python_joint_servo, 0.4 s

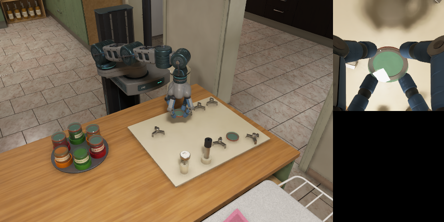R joints 100 -110 66 20 -27 93 18, 554 -43 99, 2 -2 -100, 95 32 2, 51, tips 0 -35 157, 34 0 157, 0 35 157, -36 0 157. Torso joints 581. Base. Camera 1382 -676 847, -67 46 -58, 56 83 0
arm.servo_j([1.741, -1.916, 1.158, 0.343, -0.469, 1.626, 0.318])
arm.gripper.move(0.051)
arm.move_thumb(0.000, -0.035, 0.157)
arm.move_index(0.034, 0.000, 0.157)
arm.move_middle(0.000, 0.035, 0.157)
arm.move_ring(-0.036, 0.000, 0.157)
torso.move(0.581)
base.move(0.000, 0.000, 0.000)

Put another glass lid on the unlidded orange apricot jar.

arm.servo_j([1.891, -1.855, 1.140, 0.347, -0.573, 1.639, 0.242])
arm.gripper.move(0.037)
arm.move_thumb(0.000, -0.021, 0.152)
arm.move_index(0.014, 0.000, 0.149)
arm.move_middle(0.000, 0.013, 0.148)
arm.move_ring(-0.015, 0.000, 0.149)
